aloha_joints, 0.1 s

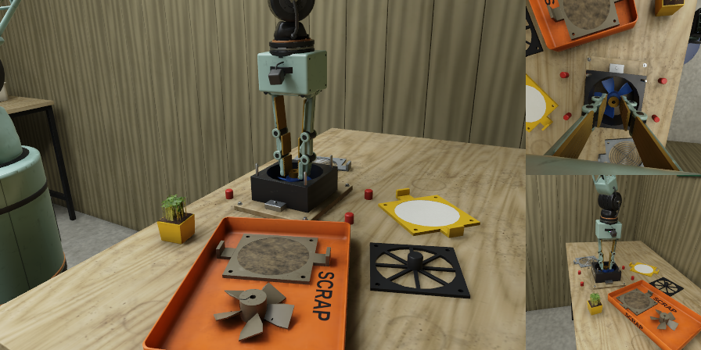R joints 53 35 118 0 27 129, 428 -533 82, 0 0 -100, 4 100 0, 33. Torso joints 148. Base. Camera -371 -1000 408, 77 53 -35, 55 -83 -5
[0.930, 0.616, 2.058, 0.000, 0.467, 2.255, 0.19, 0.148, 0.000, 0.000, 0.000]

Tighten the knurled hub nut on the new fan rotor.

[0.930, 0.616, 2.058, 0.000, 0.466, 1.892, 0.19, 0.148, 0.000, 0.000, 0.000]
